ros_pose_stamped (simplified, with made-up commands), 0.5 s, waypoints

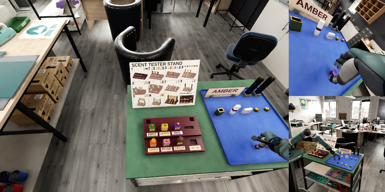R 549 449 61, 0 0 -100, 75 66 0, 34, tips 15 22 124, 21 72 125, 4 71 126. Base. Head 87 53. Camera -56 248 776, 3 61 -80, 100 -5 0
pose: {position: {x: 0.5489, y: 0.4493, z: 0.0608}, orientation: {x: -0.412, y: -0.911, z: 0.002, w: 0.001}}
gripper: {position: 0.0343}
thumb: {thumb_x: 0.0151, thumb_y: 0.0222, thumb_z: 0.1241}
index: {index_x: 0.0207, index_y: 0.0717, index_z: 0.1253}
middle: {middle_x: 0.0039, middle_y: 0.0713, middle_z: 0.1256}
base: {forward: 0.0000, left: 0.0000, turn_left: 0.000}
head: {pan: 1.520, tilt: 0.920}

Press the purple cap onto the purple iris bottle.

pose: {position: {x: 0.5699, y: 0.4459, z: 0.0575}, orientation: {x: -0.419, y: -0.908, z: 0.001, w: -0.002}}
gripper: {position: 0.0347}
thumb: {thumb_x: 0.0153, thumb_y: 0.0213, thumb_z: 0.1243}
index: {index_x: 0.0209, index_y: 0.0724, index_z: 0.1253}
middle: {middle_x: 0.0040, middle_y: 0.0718, middle_z: 0.1256}
